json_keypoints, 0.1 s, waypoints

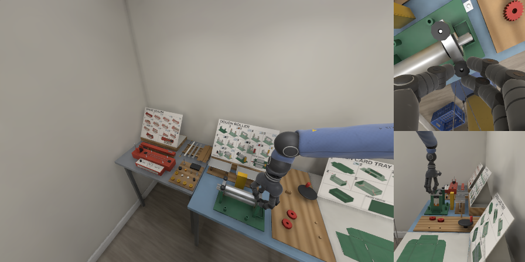R 588 -108 177, 0 1 -100, -50 -87 -1, 13, tips 0 -18 176, 15 20 178, -15 14 177. Base. Camera 136 32 829, 75 35 -56, 42 -91 0
{"arm": {"points": [587.9, -109.0, 296.6, 595.7, -93.9, 176.6, 579.4, -122.1, 176.5], "thumb": [0.0, -18.3, 176.5], "index": [15.2, 19.9, 177.7], "middle": [-15.2, 13.6, 177.1]}, "base": [0.0, 0.0, 0.000]}

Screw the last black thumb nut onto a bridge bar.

{"arm": {"points": [589.7, -111.2, 294.3, 598.8, -106.2, 174.4, 580.7, -114.6, 174.3], "thumb": [0.0, -9.0, 173.0], "index": [15.2, 10.4, 174.2], "middle": [-15.2, 13.4, 177.2]}, "base": [0.0, -0.1, 0.000]}
